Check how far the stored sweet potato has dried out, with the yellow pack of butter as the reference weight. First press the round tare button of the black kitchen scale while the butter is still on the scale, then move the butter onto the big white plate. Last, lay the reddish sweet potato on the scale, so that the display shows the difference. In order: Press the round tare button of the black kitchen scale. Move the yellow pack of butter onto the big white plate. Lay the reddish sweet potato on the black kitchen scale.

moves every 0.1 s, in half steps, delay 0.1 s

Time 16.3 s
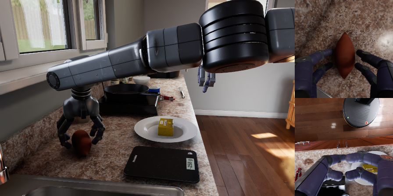C517 R570558489500600500483500401000t500500676i522514630m478513630r478487630e663489545 L441588417484596523590505543069t522544676i522456676m478456676r478544675e538502344

hold
L500500500
Lt500496500i500504500m500504500r500496500
Lt500495500i500505500m500505500r500495500
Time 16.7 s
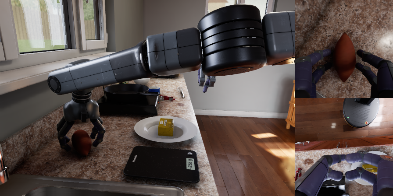C517 R570558489500600500483500401000t500500676i522514630m478513630r478487630e663489545 L441589418484596523590505543073t522546676i522454676m478454676r478546675e538503344

Lt500495500
Lt500495500i500505500m500505500r500495500
Lt500495500i500505500m500505500r500495500
Lt500495500i500505500m500505500
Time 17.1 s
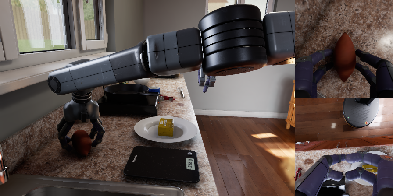C517 R570558489500600500483500401000t500500676i522514630m478513630r478487630e663489545 L441589418484596523590505543061t522540676i522460676m478460676r478540676e538503344

Lt500495500i500505500m500505500r500495500
Lt500499500i500500501m500505500
Lm500505500r500501500
Lt500496499i500506499m500505499r500495499
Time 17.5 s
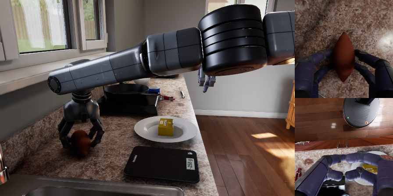C517 R570558489500600500483500401000t500500676i522514630m478513630r478487630e663489545 L441589418484596523590505543056t522537676i522462676m478464676r478537676e538503344

Lt500489497i500515496m500512497r500487497
Lt500483496i500522494m500520495r500478495
L500496500i500522494m500521494r500477494
L504486500
L508474498t500485496r500479495
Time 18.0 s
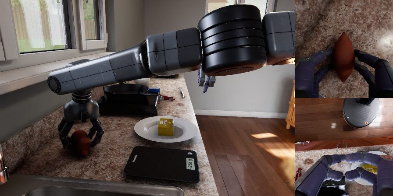C517 R570558489500600500483500401000t500500676i522514630m478513630r478487630e663489545 L441589418484596523590505543052t522535676i522464676m478466676r478536675e538502343

L512460494
L516452492
L514456496
L510470496
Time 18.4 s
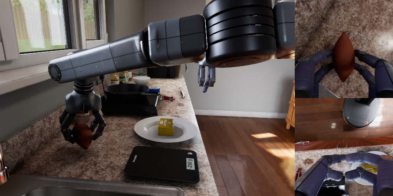C517 R570558489500600500483500401000t500500676i522514630m478513630r478487630e663489545 L444580416483596523590506543052t522535676i522464676m478466676r478536675e538497338

hold
L500496500
hold
hold
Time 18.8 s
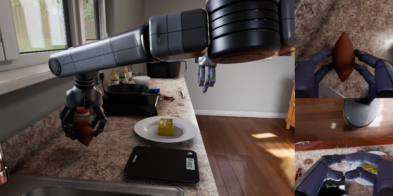C517 R570558489500600500483500401000t500500676i522514630m478513630r478487630e663489545 L445578416484596523590505543052t522535676i522464676m478466676r478536675e538496337

hold
hold
hold
L502496500
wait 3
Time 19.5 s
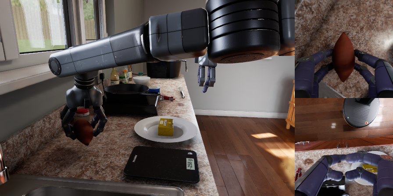C517 R570558489500600500483500401000t500500676i522514630m478513630r478487630e663489545 L445578416484596523590505543052t522535676i522464676m478466676r478536675e538496337

L520498492e504488480
L544496482e510476452
L568492472
L590492466
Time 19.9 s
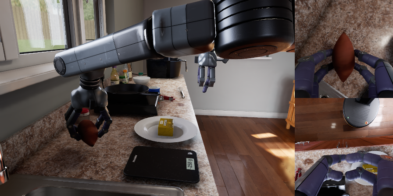C517 R570558489500600500483500401000t500500676i522514630m478513630r478487630e663489545 L451578414483596523590505543052t522535676i522464676m478466676r478536675e540494332

L600494462
L600494462
L600492462
L602492462
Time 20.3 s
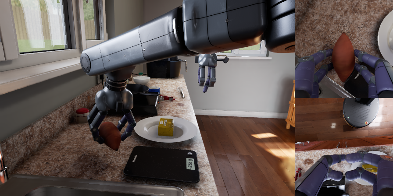C517 R570558489500600500483500401000t500500676i522514630m478513630r478487630e663489545 L473577406482596523590506543052t522535676i522464676m478466676r478536675e548490312

L602494462e548496432
L600496460
L600498462
L596508464
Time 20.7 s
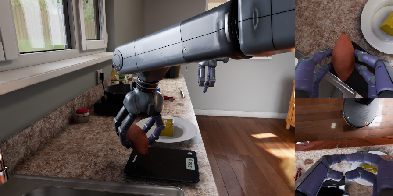C517 R570558489500600500483500401000t500500676i522514630m478513630r478487630e663489545 L495576397483596523590506543052t522535676i522464676m478466676r478536675e559490295

L570526472
L542542482
L518540492
L504528498t500489497i500516496m500516496r500484496
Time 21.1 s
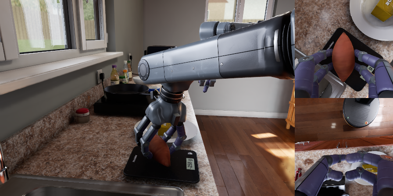C517 R570558489500600500483500401000t500500676i522514630m478513630r478487630e663489545 L509582392483596523590506543052t522535676i522464676m478466676r478536676e568495286

L500512500t500496499i500506499m500506499r500494499
L502502500t500501500i500499500m500499500r500501500
Lt500502500i500498500m500498500r500502500
Lt500503500i500497500m500497500r500503500
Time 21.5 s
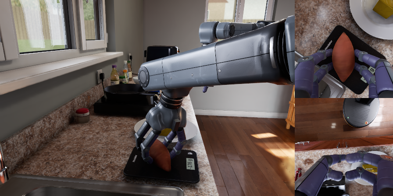C517 R570558489500600500483500401000t500500676i522514630m478513630r478487630e663489545 L509585392483596523590505543056t522537676i522462676m478464676r478538676e568495286

Lt500504500i500496500m500496500r500504500
Lt500512500i500489500m500487500r500511500
Li500491500
Lm500492500
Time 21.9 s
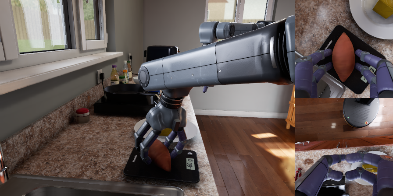C517 R570558489500600500483500401000t500500676i522514630m478513630r478487630e663489545 L509585392484596523590505543071t522545676i522455676m478456676r478544676e568495286

Lm500497500
hold
hold
hold
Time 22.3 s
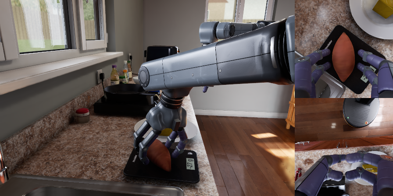C517 R570558489500600500483500401000t500500676i522514630m478513630r478487630e663489545 L509585392484596523590505543078t522549676i522451676m478451676r478549676e568495286

L502482498t500504500i500496500m500496500r500504500
L504460496t500512500i500487500m500487500r500513500
L504434492t500520500i500479500m500480500r500520500
L506418486t500521500i500475500m500475500r500525500
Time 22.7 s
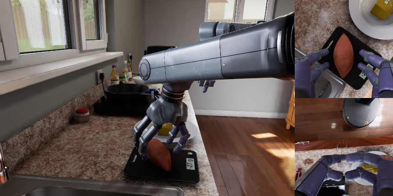C517 R570558489500600500483500401000t500500676i522514630m478513630r478487630e663489545 L510579391484596523590505543094t522557676i522444676m478444676r478556676e569495285

L508414472t500527500i500473500m500473500r500527500
L506420456t500516501
L504436438t500509500i500490499m500490499
L504450428t500505500r500503500
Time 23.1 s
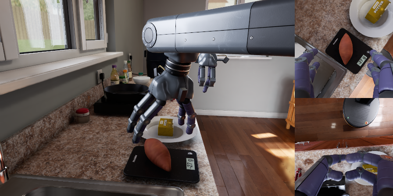C517 R570558489500600500483500401000t500500676i522514630m478513630r478487630e663489545 L511559381483596523590505543151t522585677i522413676m478413676r478587676e580497277

L502466440t500503499
L500480462
L500490482
hold
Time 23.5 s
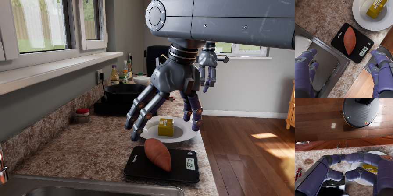C517 R570558488500600500483500401000t500500676i522514630m478513630r478487630e663489545 L512554372483596523590505543151t522588676i522413676m478413676r478588676e587500273

hold
hold
hold
hold
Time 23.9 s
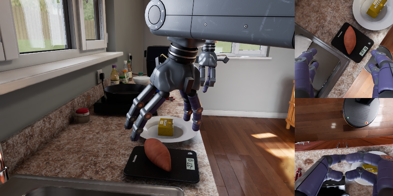C517 R570558489500600500483500401000t500500676i522514630m478513630r478487630e663489545 L512554372484596523590505543151t522588676i522413676m478413676r478588676e587500273

hold
hold
hold
hold
